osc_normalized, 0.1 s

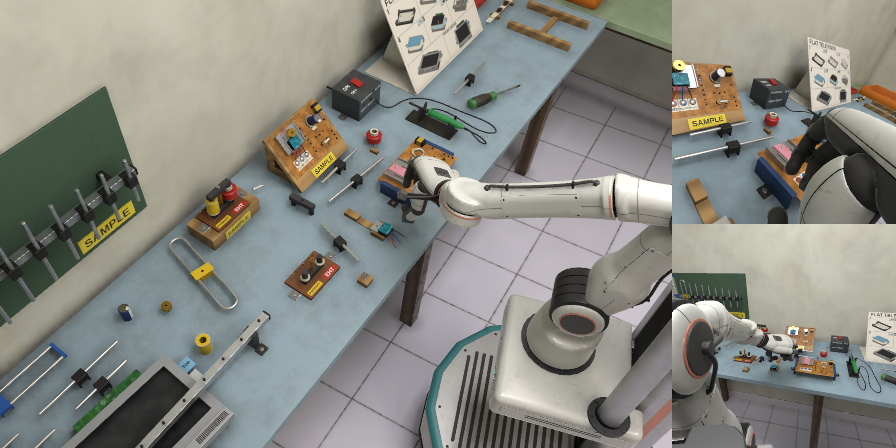R 486 -171 97, 36 -12 -92, 20 -96 20, 27, tips 24 33 155, 23 100 156, 9 62 106, -14 57 94, -31 56 85. Base. Camera 352 851 1257, 18 -60 -78, -96 -29 1

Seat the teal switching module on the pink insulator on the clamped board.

[0.013, 0.045, -0.021, 0.037, -0.071, -0.118, 0.60, 0.000, 0.000, 0.000, 0.000, 0.000, 0.000, 0.000, 0.000, 0.000, 0.000, 0.000, 0.000, 0.000, 0.000, 0.000, 0.000, 0.000, 0.000]
